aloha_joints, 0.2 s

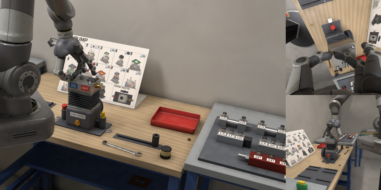R joints -23 2 27 132 -26 48 24, 339 271 1000, 17 -2 -99, 90 41 15, 6, tips 0 -16 158, 30 94 176, 0 13 161, -30 94 176. Torso joints 748. Base. Camera -183 -1186 1596, 47 79 -39, 88 -47 9
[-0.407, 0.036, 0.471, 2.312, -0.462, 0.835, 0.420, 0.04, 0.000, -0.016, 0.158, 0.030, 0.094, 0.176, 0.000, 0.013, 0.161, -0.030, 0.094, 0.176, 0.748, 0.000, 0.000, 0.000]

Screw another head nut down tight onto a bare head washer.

[-0.398, 0.041, 0.475, 2.307, -0.456, 0.841, 0.203, 0.04, 0.000, -0.017, 0.158, 0.030, 0.094, 0.176, 0.000, 0.014, 0.161, -0.030, 0.094, 0.176, 0.748, 0.000, 0.000, 0.000]
